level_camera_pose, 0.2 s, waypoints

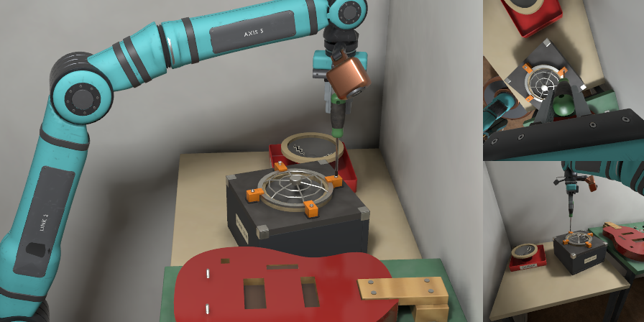R 197 719 1585, 0 100 0, 99 0 -16, 31. Base. Camera 1814, -1 47 88, 100 2 0
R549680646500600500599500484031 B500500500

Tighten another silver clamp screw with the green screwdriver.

R549680647500600500568500426022 B501500500
